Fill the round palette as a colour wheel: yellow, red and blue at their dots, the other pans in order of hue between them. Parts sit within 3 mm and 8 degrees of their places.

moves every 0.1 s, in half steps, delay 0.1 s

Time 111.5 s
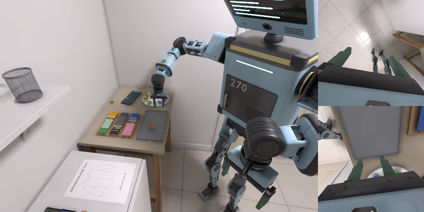C535 R496681509500600500401500510050e539589562 L561626322500600500446500584110e637570310

R471504402500502500500e461568441
R470506403
R469508401501502502500
R473514405
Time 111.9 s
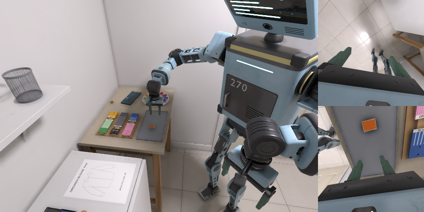C535 R490682488500600500401500511050e530605549 L561626322500600500446500584110e637570310

R477514421498502501500
R485514442498502501500
R493510470
R497504490
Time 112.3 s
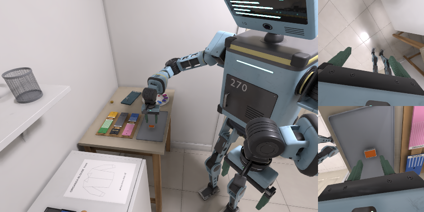C535 R485685471500600500401500513050e525615535 L561626322500600500446500584110e637570310

hold
hold
hold
R502514499
R502528499
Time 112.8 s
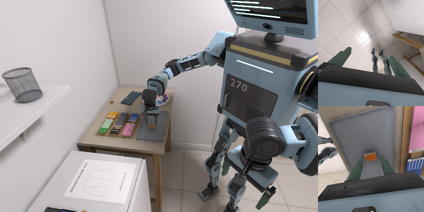C535 R484685469500600500401500513050e524615534 L561626322500600500446500584110e637570310

R502534499
R500528500500500500483
R500516500
hold
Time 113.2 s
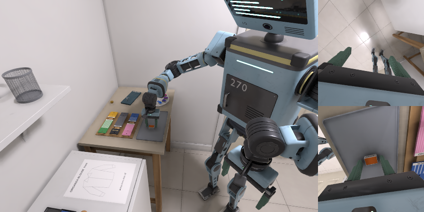C535 R485691469500600500401500513048e525618532 L561626322500600500446500584110e637570310

hold
R500500500
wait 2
R500476500
R498452505500502500500
